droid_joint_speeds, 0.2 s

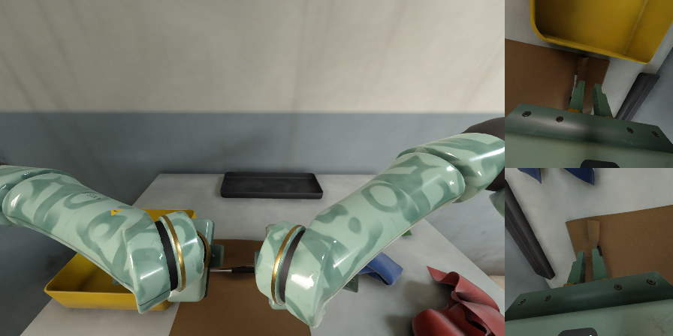R joints 122 18 -103 136 102 -106 64, 426 -48 891, 51 0 -86, -86 0 -51, 14. L joints 113 30 -94 141 105 -118 60, 431 95 897, 50 1 -86, 86 0 50, 17. Torso joints 191. Base. Head 0 32. Camera 225 0 1246, 85 0 -52, 0 -100 0

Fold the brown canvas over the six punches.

[0.07, 0.08, 0.26, -0.26, 0.50, 0.15, -0.48, 0.87, 0.17, 0.28, 0.32, -0.25, 0.62, 0.18, -0.63, 0.85, 0.000, 0.000, 0.000, 0.00, 0.00, 0.00]
